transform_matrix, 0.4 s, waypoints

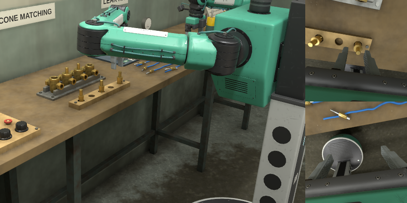R 424 -268 147, 0 0 -100, 0 -100 0, 110. L 573 115 100, 0 0 -100, -1 -100 0, 36. Base. Camera -413 1454 659, 47 -79 -40, -84 -54 6
right matrix: 1.000 0.000 -0.002 0.424 0.000 -1.000 0.001 -0.268 -0.002 -0.001 -1.000 0.147; gripper: 0.110
left matrix: 1.000 -0.008 -0.001 0.573 -0.008 -1.000 0.004 0.115 -0.001 -0.004 -1.000 0.100; gripper: 0.036
base: 0.000 0.000 0.000

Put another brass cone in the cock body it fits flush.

right matrix: 1.000 0.000 -0.001 0.424 0.000 -1.000 0.001 -0.268 -0.001 -0.001 -1.000 0.147
left matrix: 1.000 -0.008 -0.005 0.563 -0.008 -1.000 0.001 0.109 -0.005 -0.001 -1.000 0.098
